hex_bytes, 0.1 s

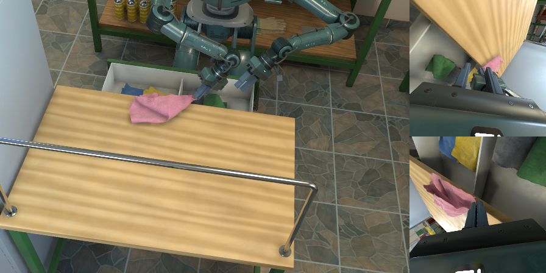R 70 1386 1273, -57 79 -22, 74 61 29, 2. L 230 1311 1263, -66 67 -35, -59 -74 -32, 34. Base. Camera 2210, 6 79 61, 100 -7 0

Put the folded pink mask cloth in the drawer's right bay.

7FF805802800800800D8D800800800800800800AFE800800800
